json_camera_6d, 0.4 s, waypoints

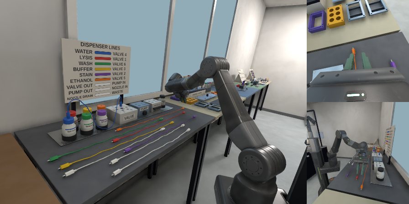R 232 -10 1269, 36 63 69, 67 33 -66, 24. Base. Camera 410, 9 -96 -28
{"arm": {"position": [0.232, -0.010, 1.269], "rotation": [0.643, -0.704, 0.302, 0.675, 0.334, -0.658], "gripper": 0.024}, "base": [0.000, 0.000, 0.000]}

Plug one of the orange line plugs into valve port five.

{"arm": {"position": [0.228, 0.019, 1.318], "rotation": [0.537, -0.781, 0.319, 0.740, 0.256, -0.622], "gripper": 0.024}, "base": [0.000, 0.000, 0.000]}
